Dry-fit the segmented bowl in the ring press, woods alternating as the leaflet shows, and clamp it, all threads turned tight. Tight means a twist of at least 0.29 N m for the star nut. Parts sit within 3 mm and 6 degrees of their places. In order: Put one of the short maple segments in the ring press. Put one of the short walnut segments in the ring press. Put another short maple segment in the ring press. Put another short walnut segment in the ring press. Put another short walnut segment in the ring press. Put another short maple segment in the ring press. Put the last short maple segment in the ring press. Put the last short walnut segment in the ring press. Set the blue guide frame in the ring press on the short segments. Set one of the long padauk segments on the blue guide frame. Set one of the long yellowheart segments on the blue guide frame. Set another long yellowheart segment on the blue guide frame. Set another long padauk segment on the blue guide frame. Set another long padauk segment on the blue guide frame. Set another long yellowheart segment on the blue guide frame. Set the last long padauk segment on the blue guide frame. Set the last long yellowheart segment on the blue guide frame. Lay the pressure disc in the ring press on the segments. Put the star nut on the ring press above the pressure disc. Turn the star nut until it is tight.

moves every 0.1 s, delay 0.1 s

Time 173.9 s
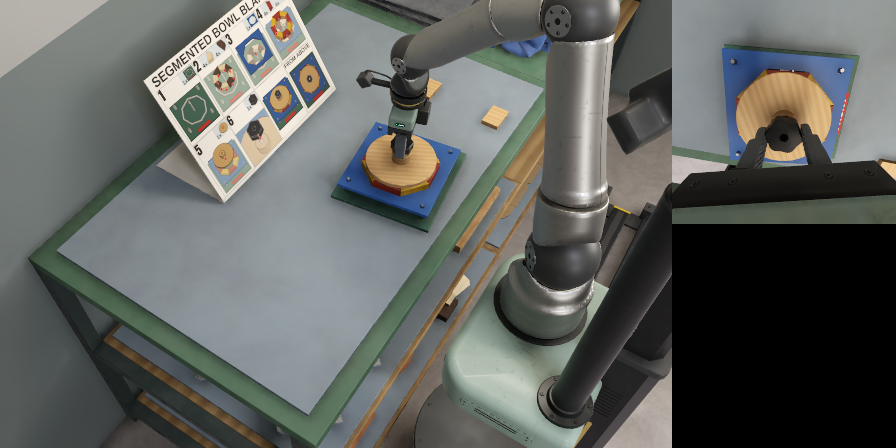C553 R531763500500600500534500594043e580645450

hold
R500500499499500501511
hold
R500500500499499500500
R500500500500488500500
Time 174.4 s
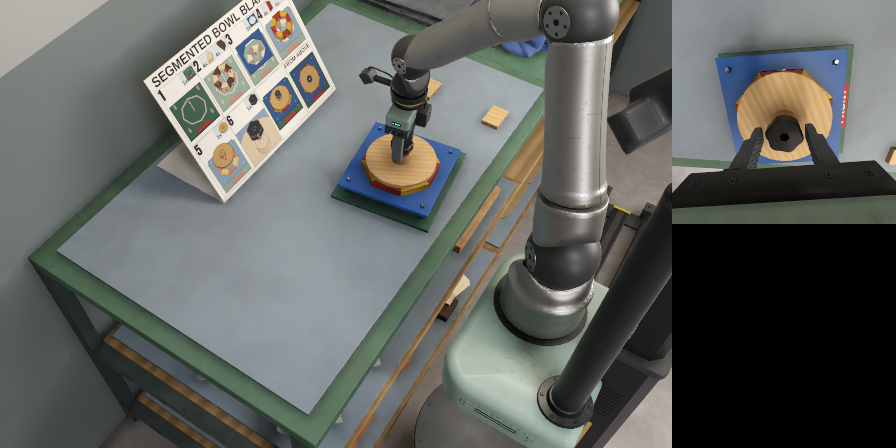C553 R531763500499600500541501591054e580645450

R500500500500474500500
R500500500500460500500
R499500501500450500500e511503509
R500500500500445500500
R501500500500444500500
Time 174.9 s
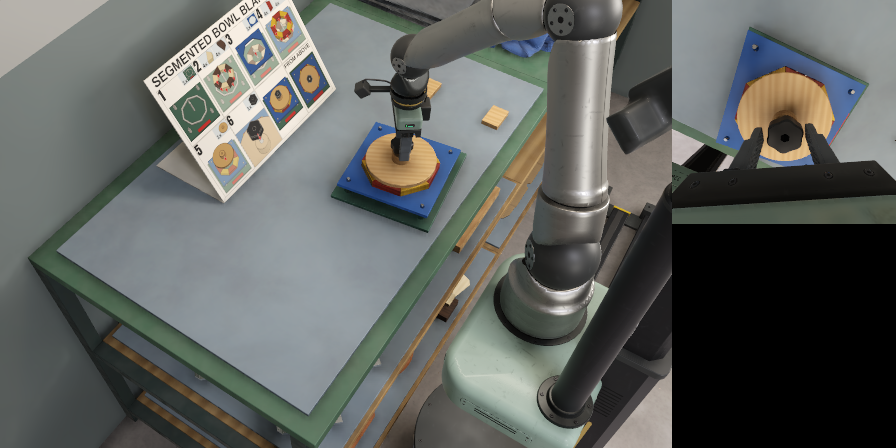C553 R531762500499600499475500597054e584646453

R500500500501444501500e513504510
R500501500501443501500
R500500500500443500500e515507512
R499500500500444500500
R500500500500444500500e517509514
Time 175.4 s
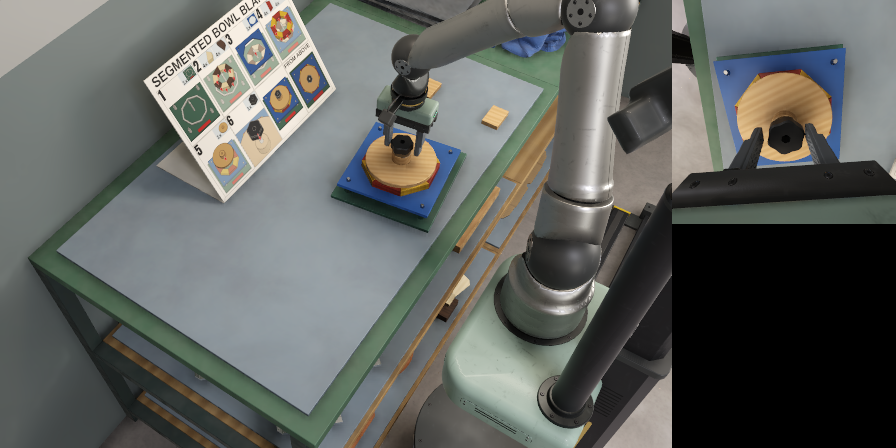C553 R531763500499600500406499534054e589648458

R500500500501444500500
R500500500501444500500e519511517
R500500500500444500500
R501501500500444500500
R500501500500444500500e521518519
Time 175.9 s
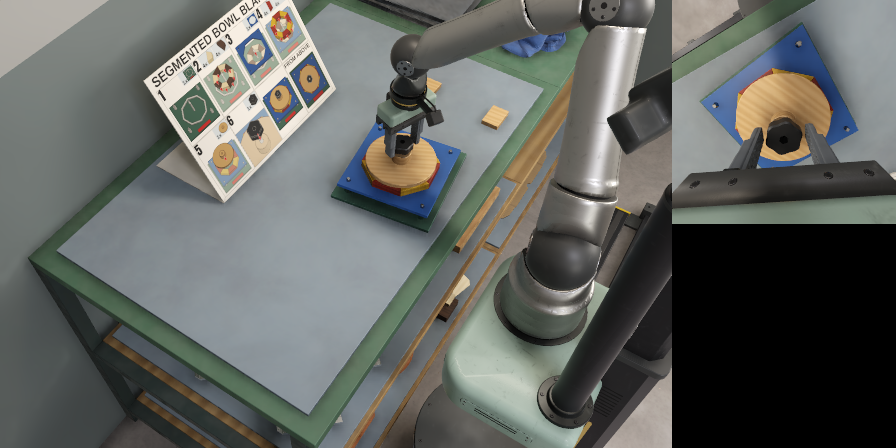C553 R531762500499600500425499434054e599654466

R500500500500444500500
R500500501500444500500e520522520
R500500500501444501500
R500501500501444501500e518524519
R500500499500444500500
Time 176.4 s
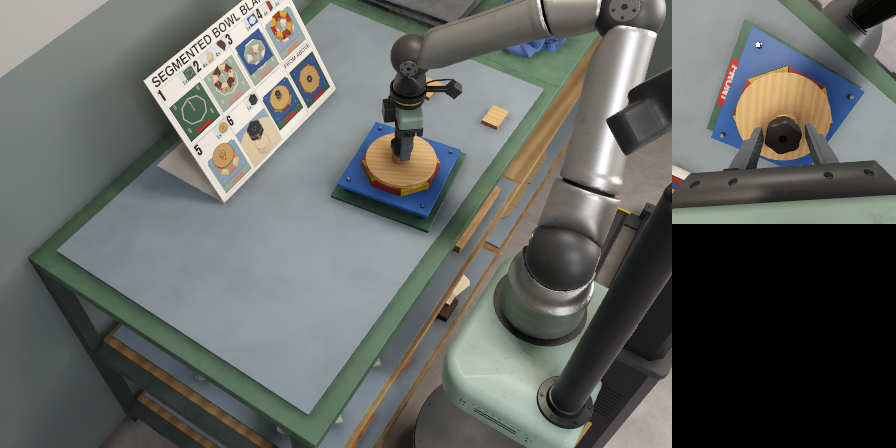C553 R531762500499600500533500406054e612668479

R500500500500444500500
R500500500501444500500e513526518
R500501500501444500500
R500501500500451500500
R500500500500462500500e506518510
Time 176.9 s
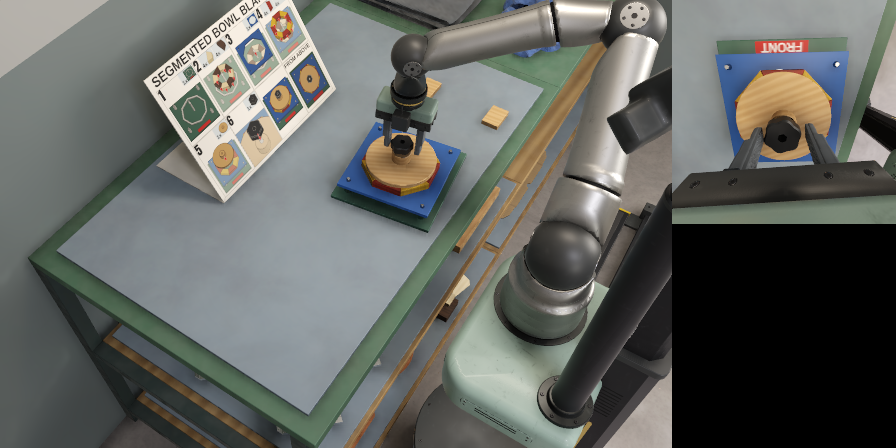C553 R531763500499600499598501482054e618681488

R500500500500477500500
hold
hold
R500500500500500500500
hold
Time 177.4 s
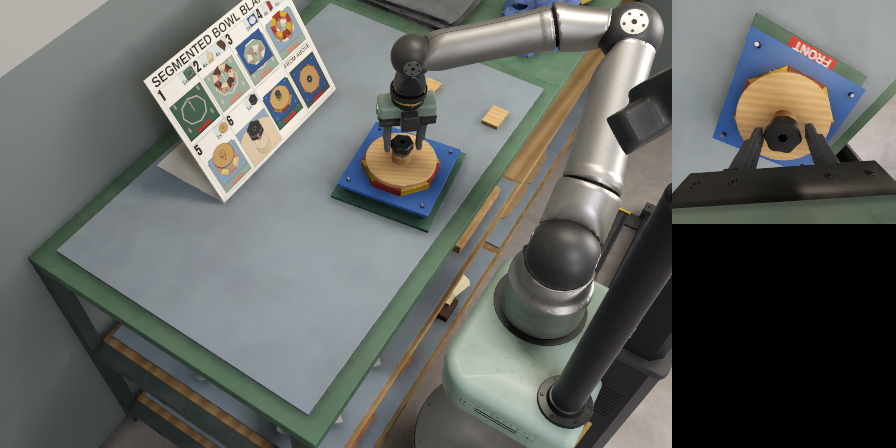C553 R531763500499600499599501510054e619684490

R500500500500500500485
hold
R501500500
hold
R501500500500501500493
R501500500500512500504
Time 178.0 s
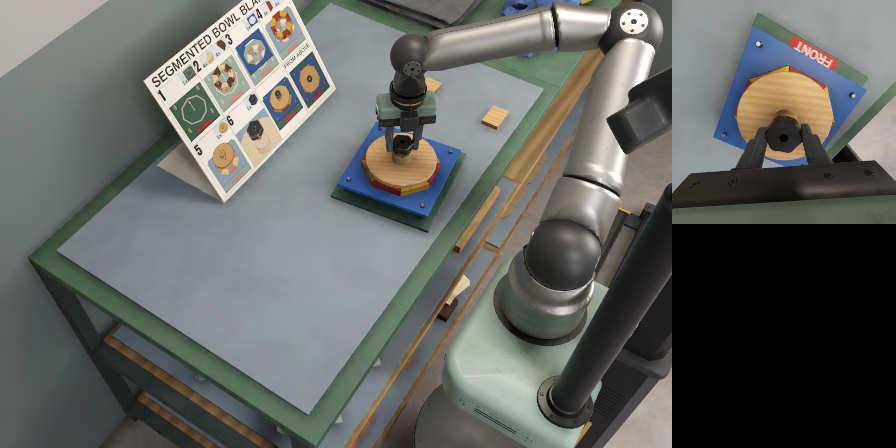C553 R531763500499600499599501511043e619684490

R501500500500526500500
R501500500500540500500e494483490
R501500500500551499500
R501500500499556499500
R502500500499556500500e488475483
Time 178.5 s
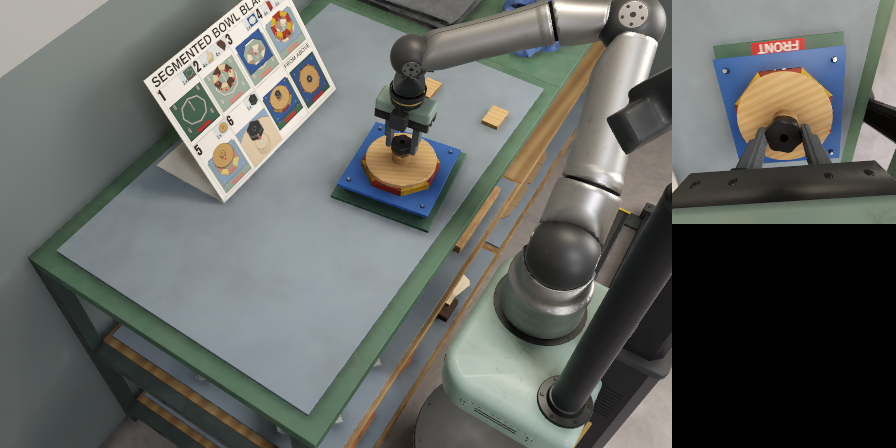C553 R531763500499600500585501447043e616676485

R502500500499556499500
R502500499499557499500e484477482
R502500499499558499500
R502500499499557499500
R502500499498557499500e481480482
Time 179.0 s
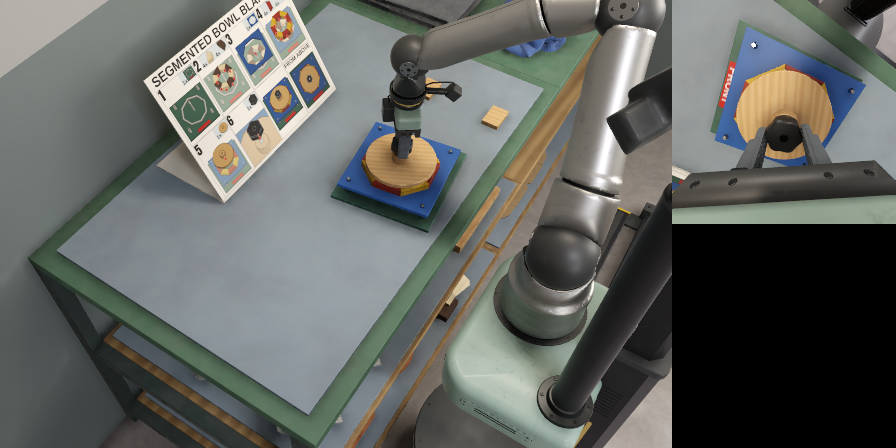C553 R531763500499600501484500401043e606660473

R502500499498557500500
R502500498498557500500e482485483
R502500498498557500500
R502500498498557500500
R502500498498557500500e483490486
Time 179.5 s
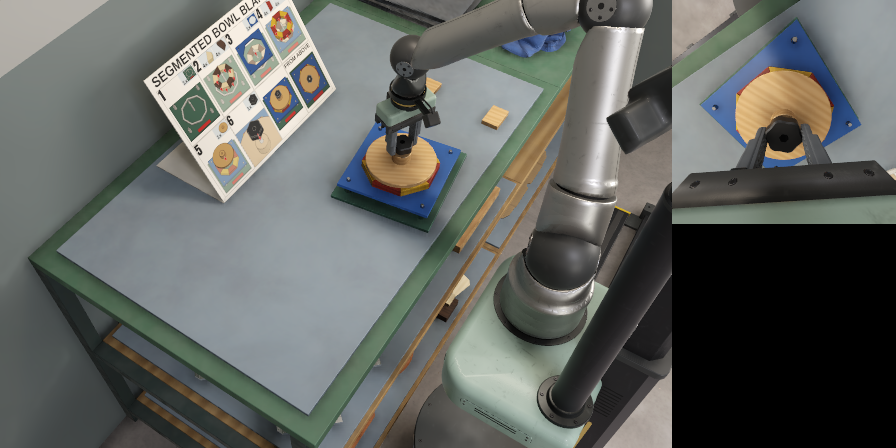C553 R531763500499600501410500457043e597653465

R501500498498557500500
R501500498498557501500
R501500498498557501500e487494489
R501500498499557501500
R500500498499557500500
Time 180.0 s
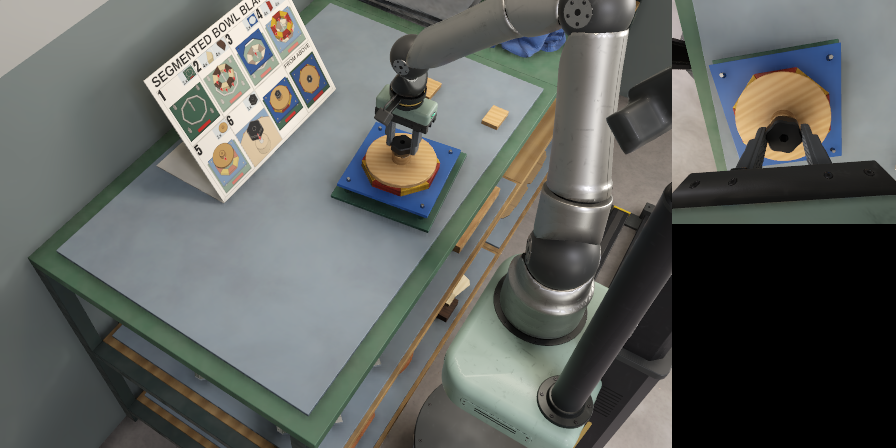C553 R531763500500600500419500558043e588648457

R500500498499557500500e490497491
R500500498499557500500
R500500498499556501500
R500500499499549501500
R500500499499540500500
